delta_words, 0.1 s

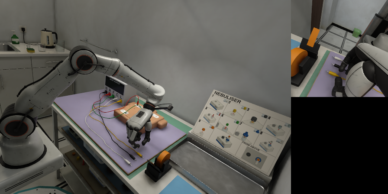R 69 574 690, 15 97 -22, -72 -4 -69, 7, tips 24 46 154, 25 87 156, 9 62 105, -14 57 94, -31 55 84. Base. Camera 1424, 7 39 92, 99 -16 0

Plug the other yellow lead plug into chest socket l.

R right 1 down 5 near 5 tipnear 4 ccw 3 close 1t501500500i500499501m500500500r500500500l501500500 B500500500
